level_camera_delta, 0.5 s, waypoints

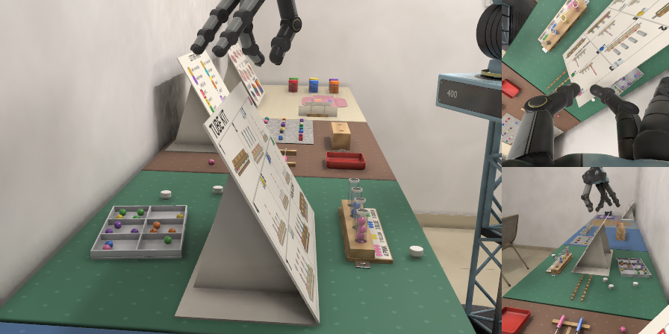R 29 76 1017, 1 100 1, -77 1 -64, 16, tips 0 -21 176, 30 125 157, 0 18 178, -30 125 157. Base. Camera 402, 0 27 96, 100 -1 0

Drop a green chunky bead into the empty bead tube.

R369548484501507500501t500500500i500500500m500501500r500500500 B500500500
